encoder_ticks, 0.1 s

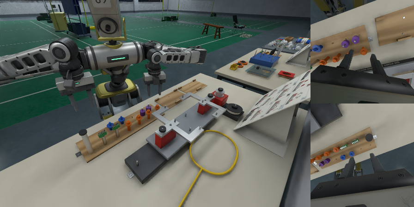R joints 105 56 -81 117 -72 105 60, 364 -217 231, 0 0 -100, 8 -100 0, 46. L joints 89 46 -79 139 -83 97 -101, 274 138 138, 0 0 -100, 24 97 0, 50. Torso joints 335. Base. Camera 879 -180 559, -72 38 -58, 47 88 1
3242,2684,1128,3382,1224,3241,2725,46,3063,2573,1145,3631,1105,3154,902,50,335,0,0,2048

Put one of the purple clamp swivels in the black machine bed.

3243,2773,1165,3426,1247,3277,2531,46,3022,2509,1105,3649,1038,3129,926,50,335,0,0,2048
